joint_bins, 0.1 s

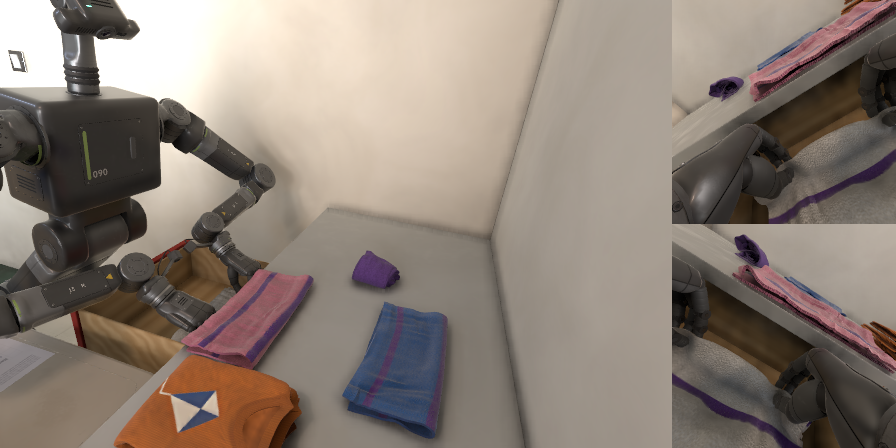R joints 35 39 -78 120 -10 -67 84, 396 -64 700, 21 18 -96, 97 9 23, 5, tips 17 39 124, 21 59 126, 4 58 126, -13 52 122, -28 53 109. L joints 45 43 -92 124 -13 -78 102, 383 102 701, 24 -14 -96, -97 -8 -23, 2, tips 17 -42 123, 21 -60 126, 4 -58 125, -13 -52 122, -28 -54 109. Torso joints 239. Base. Camera 875 -593 1304, -32 86 -40, 92 38 9

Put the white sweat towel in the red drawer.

127 128 128 126 127 129 129 0 128 128 128 128 128 128 128 128 128 128 128 128 128 128 128 126 127 128 126 124 127 130 0 128 128 128 128 128 128 128 128 128 128 128 128 128 128 128 128 128 128 128
